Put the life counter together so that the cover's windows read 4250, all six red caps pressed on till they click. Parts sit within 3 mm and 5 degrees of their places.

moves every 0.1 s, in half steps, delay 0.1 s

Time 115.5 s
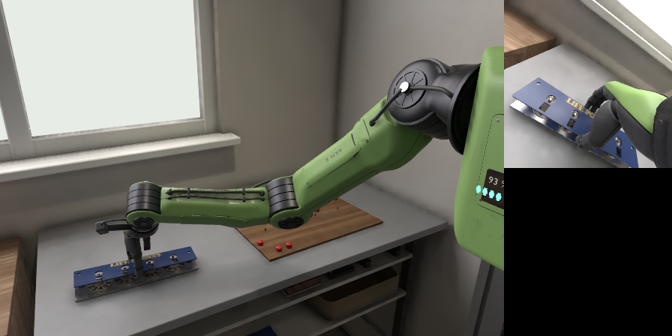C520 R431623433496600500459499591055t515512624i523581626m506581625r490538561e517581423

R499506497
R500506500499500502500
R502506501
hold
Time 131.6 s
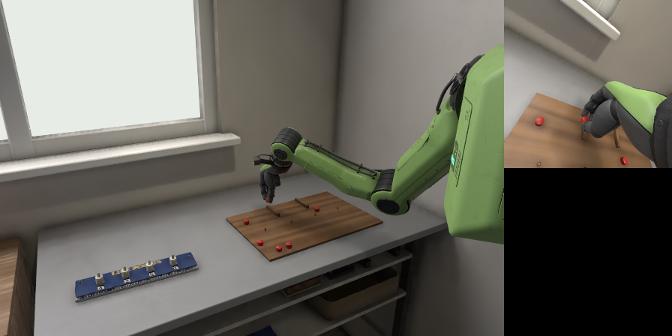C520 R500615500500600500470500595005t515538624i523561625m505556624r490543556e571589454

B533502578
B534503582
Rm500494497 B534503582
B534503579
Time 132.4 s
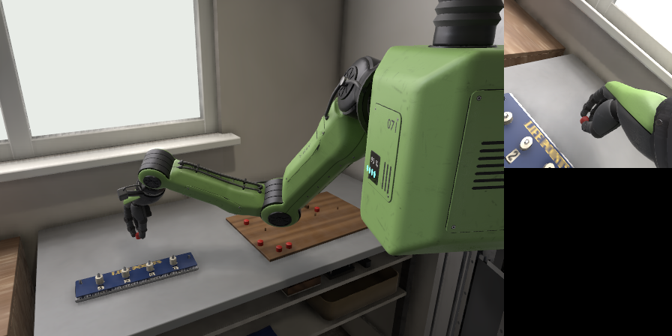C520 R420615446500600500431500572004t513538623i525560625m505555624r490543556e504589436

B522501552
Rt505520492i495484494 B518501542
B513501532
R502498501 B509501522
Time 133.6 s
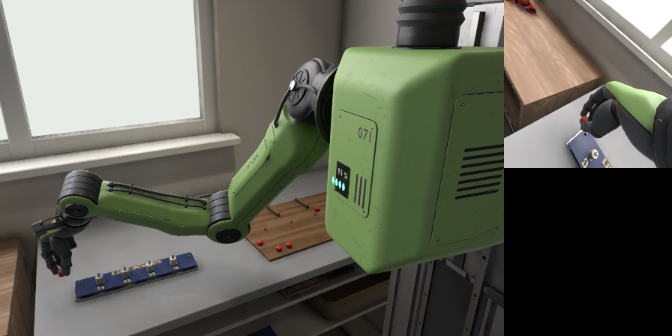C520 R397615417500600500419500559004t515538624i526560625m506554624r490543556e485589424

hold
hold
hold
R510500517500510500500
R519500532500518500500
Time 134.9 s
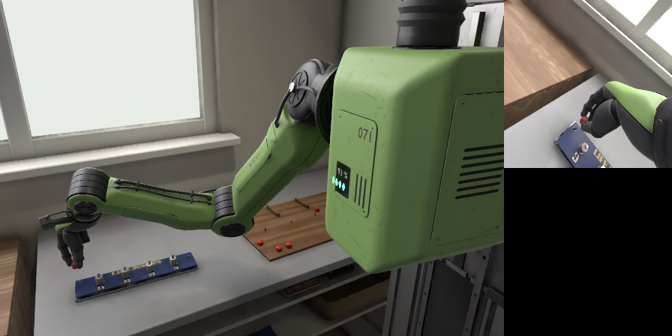C520 R401615424500600500429500570004t515538624i525560625m506554624r490543556e487588429

hold
hold
hold
R499500497i496482492
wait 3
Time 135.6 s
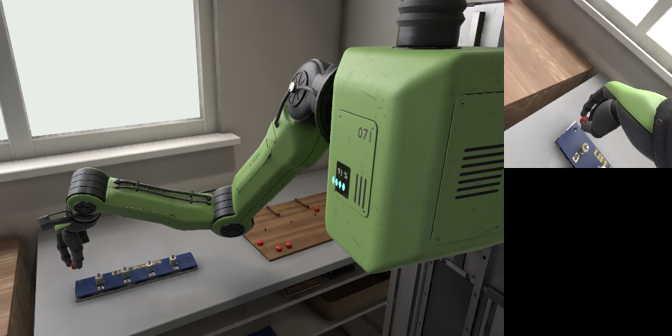C520 R401615424500600500429500570004t515538624i526559625m505555624r490543556e487588429

R503506499500498500500
R507514499
R504522500501496498500i495481492
R500524500500494500500
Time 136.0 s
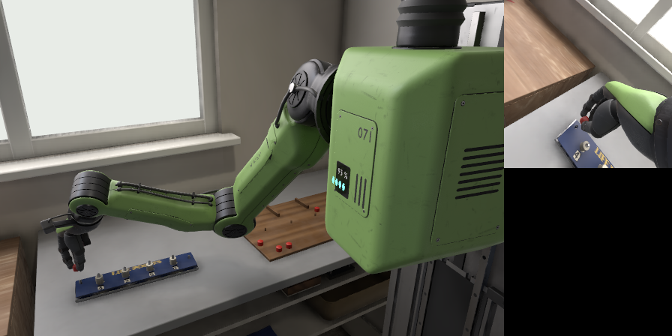C520 R402617424500600500428500569004t515538623i526559625m505555624r490543556e488589429

R500528500500494500500
R502528501500496500500
R500526500500496500500t506521491
R501522498500496500500
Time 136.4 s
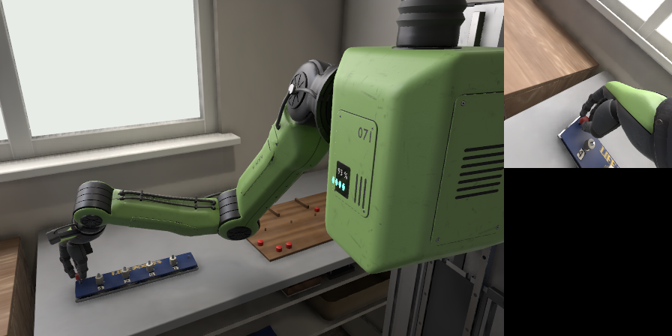C520 R402623424500600500425500566003t514538623i527558625m505555624r490543556e491590428

R501512498500496500500
R500506500
Rt507521491i493483492
R500500500
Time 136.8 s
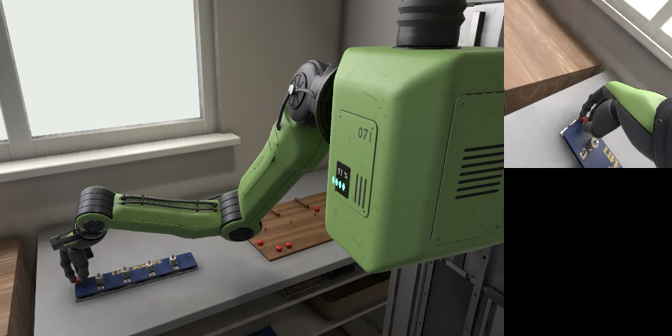C520 R402625424500600500424500565003t514538623i527558625m505555624r490543556e491591428

hold
R500506500
R500512500500498500500i498482492m501498499
R500516500500496500500
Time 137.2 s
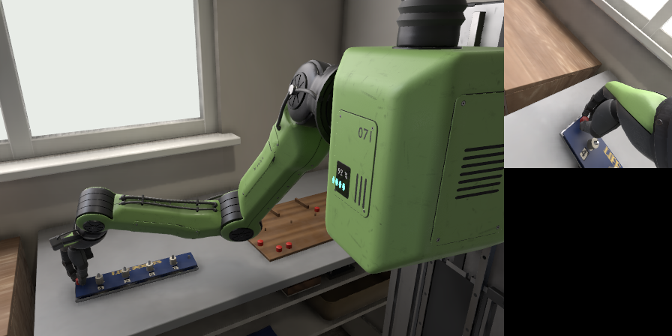C520 R402625424500600500424500565004t518537624i522560625m505552623r490543556e491591428

R500520500t502522491m501501501
hold
Rt500522491i497482493m500502502
R500512500
R500508500499502497500
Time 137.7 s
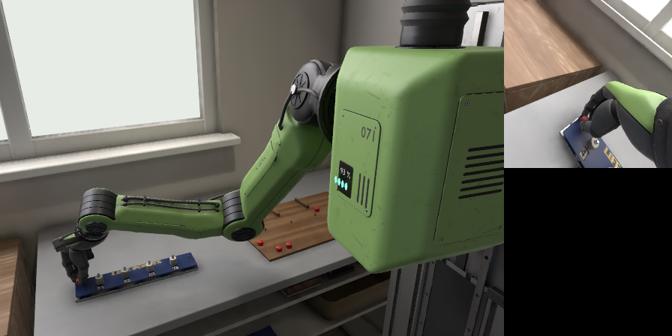C520 R402625424499600501423499564004t518537624i523560625m506551622r490543556e492591429

R500506500
Rt499522491m501501501
hold
hold
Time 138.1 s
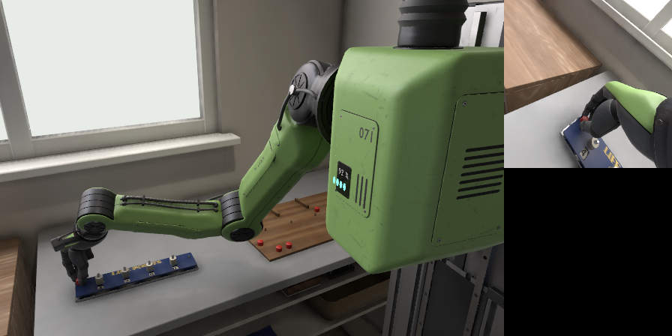C520 R402625424500600501423500564004t517537624i522561625m505552623r490543556e491591428

Rt499511496i499490497
R498504499t501500500i500499500m499500500
R498502499t500498500i500501500m500501500
R499498497t500498500i500503500m500503500
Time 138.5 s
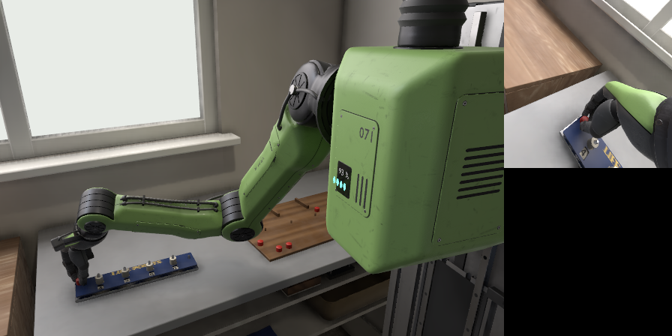C520 R402625424500600501423500564006t517536624i522562626m505552623r490543556e491591428

R500478496500504500500t500497500i500504500m500505501
R498458495499506502500t499492500i500508500m500513501r500499502
R498452495499506502500i501507500m500515501r500499505
R500462496500506500500t498494500i501503500r500499506
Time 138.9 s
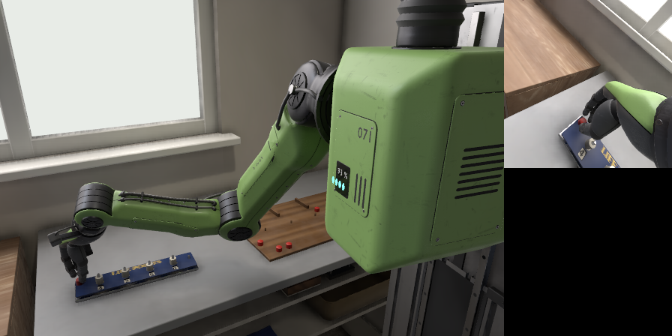C520 R402620423500600500425500567019t517530624i522568626m505560624r490542557e489589429

R499478497i501498500m501505501r500499505
Rr500499505
Rr500499504
Rr500499503
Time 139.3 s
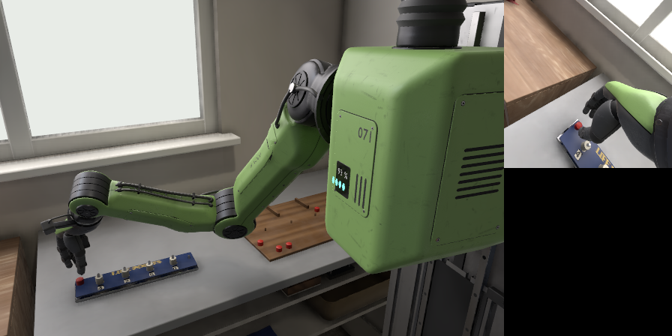C520 R402616422500600500427500568027t515526624i523568626m506568625r490541564e488589428

hold
B498500495
B494500485
R502498501 B490500473
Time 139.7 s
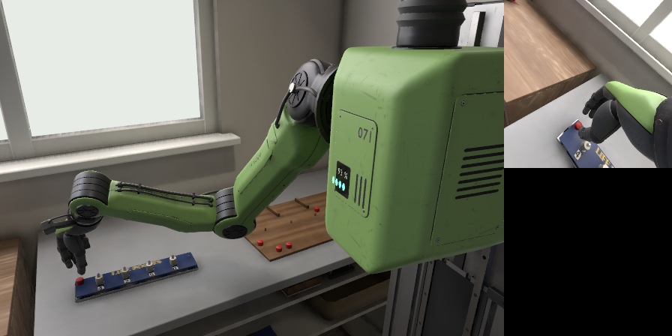C520 R403616424500600500427500569027t515526624i523567626m506568625r490540566e490589430

B486500463
R504498502 B482501454
R502500501 B478501445
B475501437
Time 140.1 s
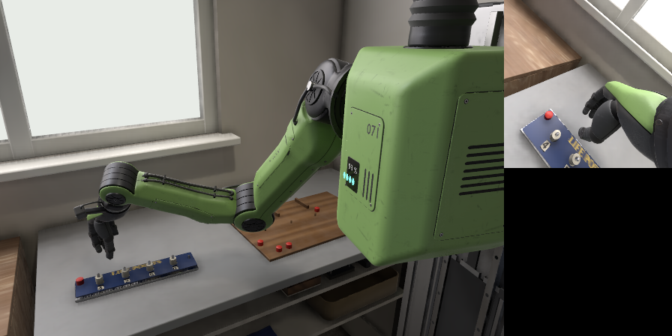C520 R418616444500600500436500577027t515526624i523567626m506568625r490540566e507589440

R502498501 B473502431
B471502425
R502500501 B469502422
R502500501500500500500 B468502421
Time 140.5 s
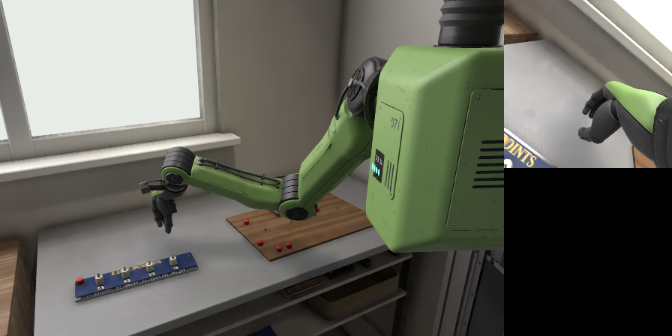C520 R450616474500600500453500588027t515526624i523567626m506568625r490540566e538589452

B468502418
B469503419
B469502421
B470502426
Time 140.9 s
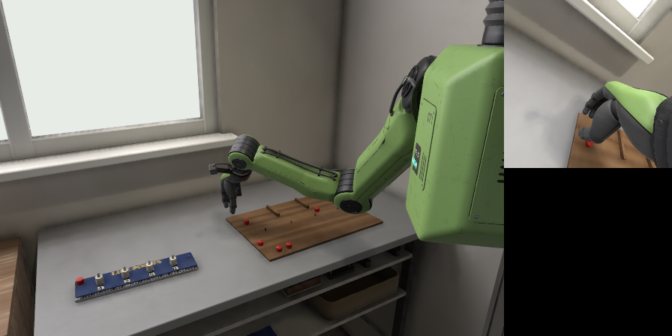C520 R488616496500600500473500596027t515526624i523567626m506568625r490540566e565589456

B473502431
B476502436
R498500499 B478502445
B481501454
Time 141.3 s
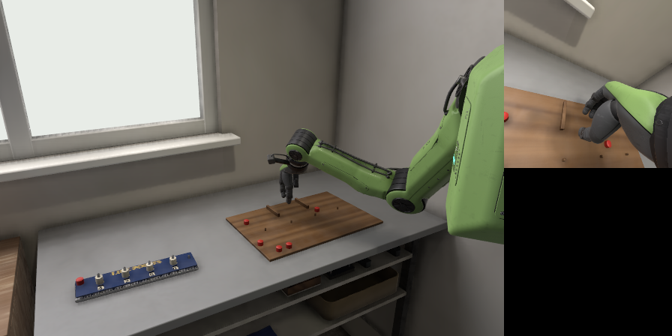C520 R530616510500600500494500600027t515526624i523567626m506568625r490540566e596589455

B486501464
R498498499 B490501473
R496500500 B494501483
hold
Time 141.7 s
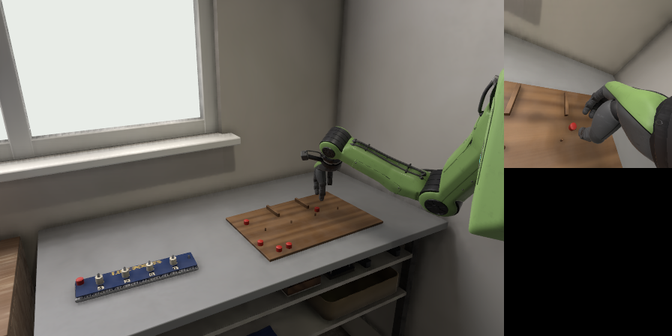C520 R555616514500600500506500600027t515526624i523567626m506568625r490540566e615589451

hold
hold
R500500500
hold
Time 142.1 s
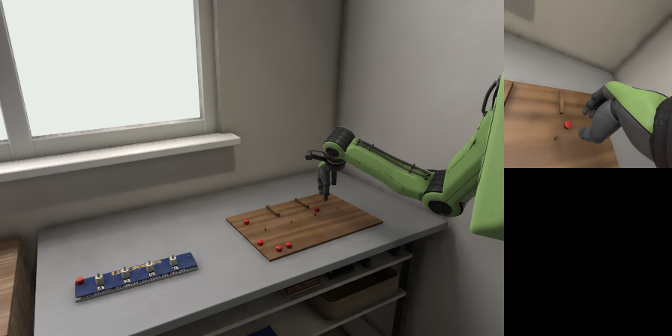C520 R555616514500600500506500600027t515526624i523567626m506568625r490540566e614589451

hold
hold
B500500500
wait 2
R487514499500492500500
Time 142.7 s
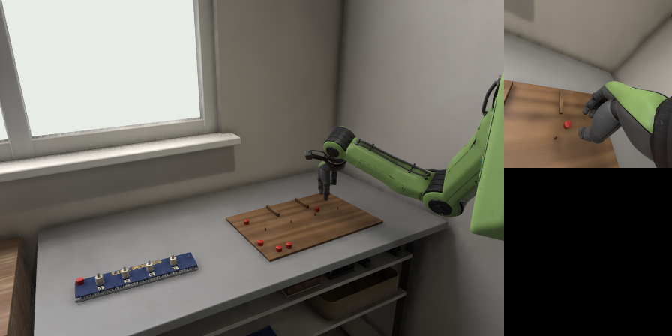C520 R555616514500600500506500600027t515526624i523567626m506568625r490540566e615589451

R475530498500482500500
R473542497500480500500
R477544499500482500500
R487536499500488500500
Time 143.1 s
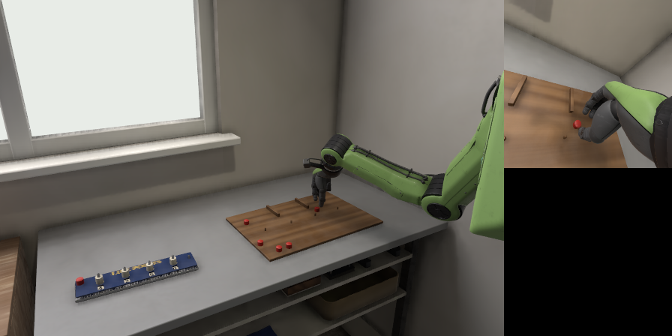C520 R551622514500600500495500600027t515526624i523567626m506568625r490540566e613590449

R496526498500494500500
R499514497
hold
R500500500502500501500
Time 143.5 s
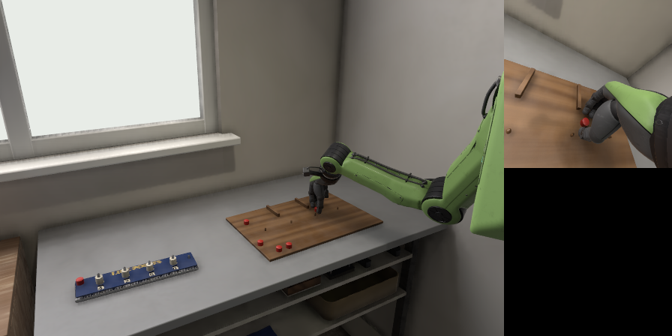C520 R550627514500600500490500600027t515526624i523567626m506568625r490540566e613592447

hold
hold
R498498499500500500500t500504500i500495500m500497500
Rm500496500
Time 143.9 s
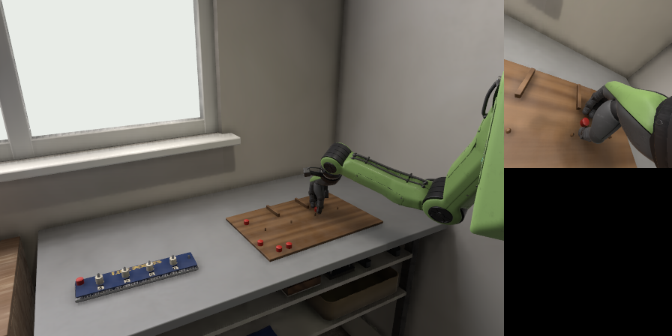C520 R550627514500600500490500600026t515527624i523567626m506568625r490540566e613592447

Rt500504500i500494500m500496500
R500500500t500504500i500494499m500496500
Ri500494500m500496500
Rt500503500i500495500m500496500
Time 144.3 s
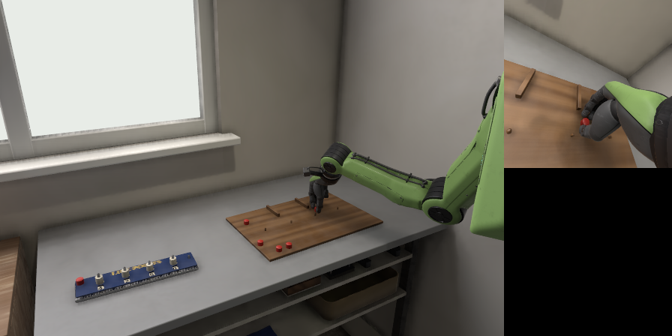C520 R550627514500600500490500600015t515531624i523560625m506563625r490540566e613592447

Rt500504500i500496500m500496500
Rt500499500i500500499m500496500
Rm500496500
Rm500495500
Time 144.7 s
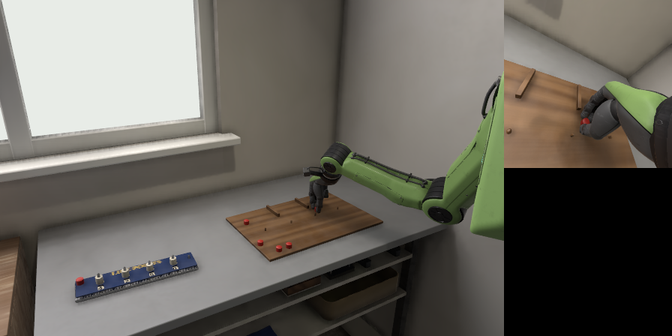C520 R550627514500600500490500600012t515531625i524558625m506558625r490540566e613592447

Rt501511497i499495499m500498499
Rt501520494i499491498m499496497r500500497
R500496500t501515496i499494499m499498498
R500476500500504500500t501514496i499493498m499495497r500500497
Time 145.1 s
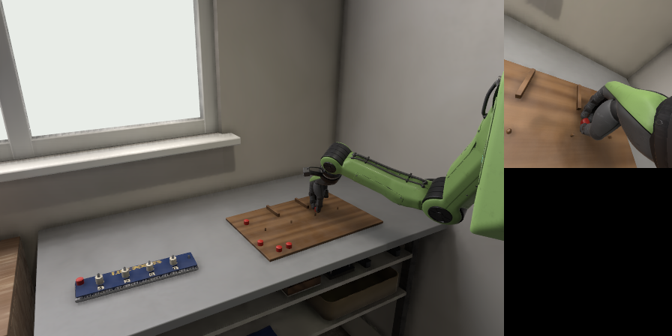C520 R550627514500600500490500600008t515535624i524557625m506558625r490540564e613592447

R498452499500508500500t502514495i498491496m500492496r500500497
R487438495500502500500t502516495i498490496m500491496
R474442489500496500500t502517494i498490496r500500497
R471466486500490500500r500501497
